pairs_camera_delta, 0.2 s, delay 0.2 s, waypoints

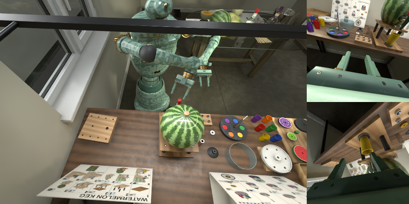R 163 -47 894, -37 88 28, 84 45 -29, 76. L 390 -129 1040, -2 96 -27, -100 -1 2, 44. Base. Camera 877, 1 -56 -83

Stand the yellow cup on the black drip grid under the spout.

done
